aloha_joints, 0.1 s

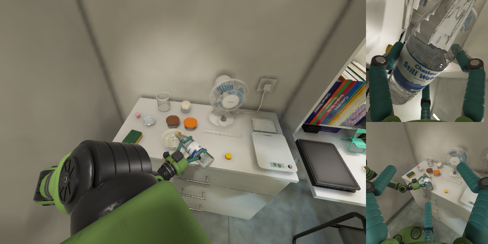R joints 32 24 -2 127 -78 76 -43, 395 -42 452, 8 99 -7, 93 -5 36, 102. L joints -42 38 -5 109 72 38 -73, 382 372 95, 99 14 0, -12 81 57, 85. Torso joints 741. Camera 97 67 662, 40 58 -71, 82 -57 0
[-0.737, 0.662, -0.085, 1.901, 1.251, 0.658, -1.275, 0.83, 0.566, 0.418, -0.031, 2.216, -1.355, 1.333, -0.755, 1.00, 0.741]

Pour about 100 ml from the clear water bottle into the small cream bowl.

[-0.739, 0.662, -0.083, 1.906, 1.254, 0.660, -1.268, 0.79, 0.565, 0.419, -0.030, 2.217, -1.354, 1.333, -0.755, 1.00, 0.741]
